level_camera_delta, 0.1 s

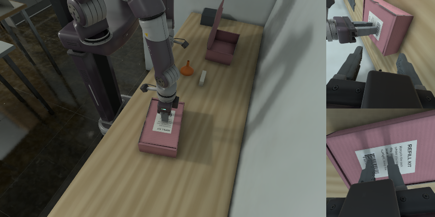R 14 626 434, 0 100 0, -20 0 -98, 28. L 18 555 620, 0 53 -85, 8 84 53, 70. Base. Camera 714, 0 80 60, 100 0 0

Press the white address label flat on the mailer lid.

R499511500500500500500 L498494507505501500500 B500500500
